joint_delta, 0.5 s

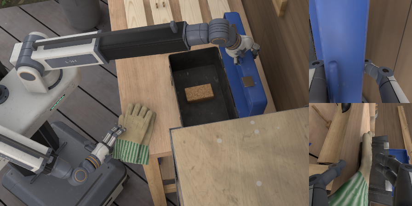R joints -19 56 14 91 -67 -121, 398 186 891, 2 98 -21, 1 21 98, 59, tips 0 -39 145, 12 38 146, -12 38 147. L joints 30 107 278 -14 -75 -163, 715 613 1181, 34 45 -82, 57 59 57, 10, tips 0 -2 144, 12 -29 145, -12 -30 145. Torso joints 673. Camera 1050 -245 2496, -34 34 -88, 80 59 -8

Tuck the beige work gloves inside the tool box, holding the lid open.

R503476496557509455501t500499500i500501500m500501500 L499499498498502501491t500496498i500500500m500501500
